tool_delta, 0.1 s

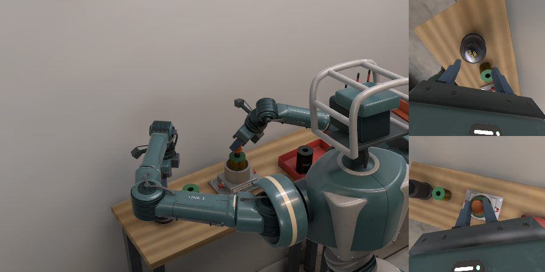R 69 1226 1559, -43 86 29, 55 0 83, 26. L -158 1260 1418, -1 100 4, 12 -4 99, 70. Base. Camera 1404, -2 61 80, 100 3 0

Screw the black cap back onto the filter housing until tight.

R500500500500500500474 L515489502504499490500 B500500500
